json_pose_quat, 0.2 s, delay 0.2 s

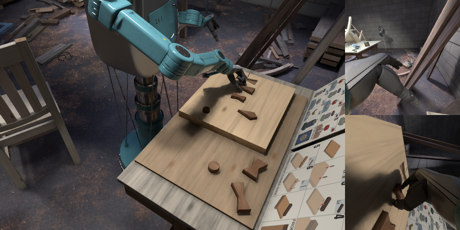R 481 87 60, 62 -5 -79, 8 100 1, 23, tips 14 21 124, 15 74 125, 7 44 71. L 237 366 144, 55 32 -77, 37 -92 -12, 96, tips 15 12 123, 21 -106 124, 4 -106 125. Base. Camera 633 -878 793, -34 62 -70, 88 47 -1
{"right": {"position": [0.481, 0.087, 0.060], "rotation": [0.326, 0.039, 0.944, -0.010], "gripper": 0.023, "thumb": [0.014, 0.021, 0.124], "index": [0.015, 0.074, 0.125], "middle": [0.007, 0.044, 0.071]}, "left": {"position": [0.237, 0.366, 0.144], "rotation": [0.121, -0.927, -0.158, -0.317], "gripper": 0.096, "thumb": [0.015, 0.012, 0.123], "index": [0.021, -0.106, 0.124], "middle": [0.004, -0.106, 0.125]}, "base": [0.000, 0.000, 0.000]}

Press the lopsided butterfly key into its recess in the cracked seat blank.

{"right": {"position": [0.483, 0.077, 0.078], "rotation": [0.325, 0.047, 0.944, -0.014], "gripper": 0.011, "thumb": [0.016, 0.031, 0.122], "index": [0.016, 0.063, 0.123], "middle": [0.006, 0.044, 0.070]}}
